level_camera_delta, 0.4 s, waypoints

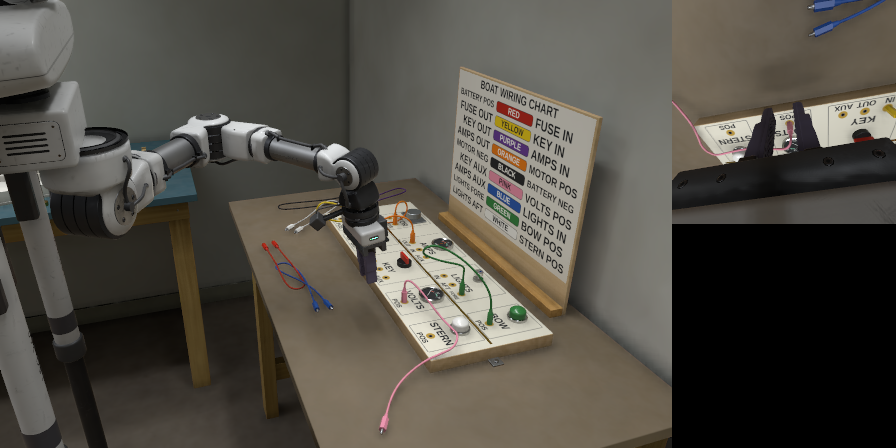R 57 588 997, 12 99 3, -33 1 94, 23. Base. Camera 700, 0 43 90, 100 1 0

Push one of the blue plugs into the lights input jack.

R467492494485452525500 B500500500
